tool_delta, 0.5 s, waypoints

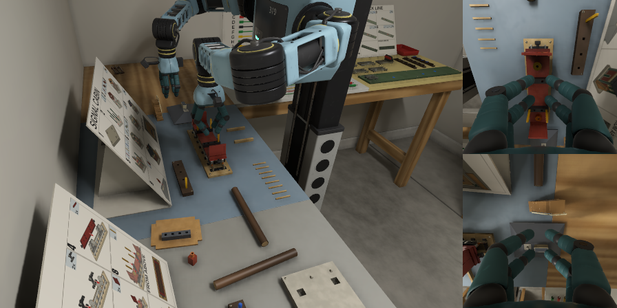R -204 488 1073, 1 100 0, -37 0 93, 15, tips 19 -16 131, 19 16 131, -19 15 131, -19 -16 131. L -42 470 796, 4 100 -4, -95 3 -32, 16, tips 19 16 131, 19 -16 131, -19 -16 131, -19 16 131. Base. Camera 588, 3 58 82, 100 -4 0

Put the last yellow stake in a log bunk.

R500499500500500500501i500500500m500500500r500500500 L592594530498495499500t500500500i500500500m500501500r500500500 B500500500
